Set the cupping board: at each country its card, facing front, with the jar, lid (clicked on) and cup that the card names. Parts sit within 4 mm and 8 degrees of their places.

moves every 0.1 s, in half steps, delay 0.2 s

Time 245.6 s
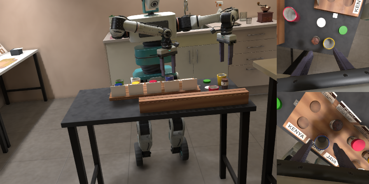C521 R534636672500600500416500446074e464548655 L622627650500600501458499591062e651563718

R419436476 L487550471497438500500
R412446474 L490550471499442499500
R408456472 L491542475500458500500e490500474
R402466472 L491532481499474501500e491500478
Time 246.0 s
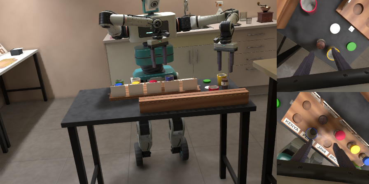C521 R518621667501600499416500446074e444542658 L620638644500600500422500563062e649565712

R398476470 L496516490e495498488
R398484470 Le500500500
R398490470 L500500500500500500500
R398492470
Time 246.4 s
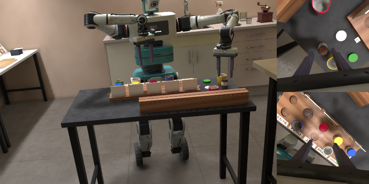C521 R496615660501600500416501446074e421544666 L619643641500600500415500553062e648564709

R397496469e420522555
R397500469e429524558
R397500469e434530559
R397500469e444528558
